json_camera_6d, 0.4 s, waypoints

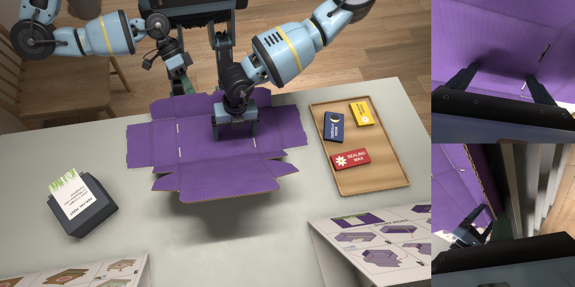R -72 -154 883, 43 82 37, -9 -37 93, 0. L 57 -28 859, 4 57 82, 99 -13 4, 100. Base. Camera 784, -2 -42 -91
{"right": {"position": [-0.072, -0.154, 0.883], "rotation": [-0.897, 0.433, 0.087, -0.087, -0.366, 0.927], "gripper": 0.000}, "left": {"position": [0.057, -0.028, 0.859], "rotation": [-0.129, -0.814, 0.567, 0.991, -0.128, 0.042], "gripper": 0.100}, "base": [0.000, 0.000, 0.000]}

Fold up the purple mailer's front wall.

{"right": {"position": [-0.065, -0.121, 0.848], "rotation": [-0.902, 0.397, 0.166, -0.110, -0.586, 0.803], "gripper": 0.000}, "left": {"position": [0.057, -0.023, 0.870], "rotation": [-0.128, -0.814, 0.567, 0.991, -0.120, 0.052], "gripper": 0.100}, "base": [0.000, 0.000, 0.000]}
